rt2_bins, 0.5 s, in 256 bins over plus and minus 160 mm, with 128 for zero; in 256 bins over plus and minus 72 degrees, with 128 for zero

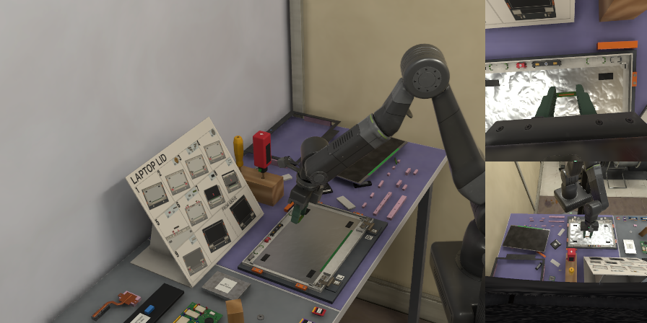R 192 501 61, 13 22 -97, 87 -48 1, 33. Base. Camera -1283 527 1142, 85 7 -52, 4 -100 -7

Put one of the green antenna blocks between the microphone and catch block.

0 68 207 125 128 127 126 189 128 128 128
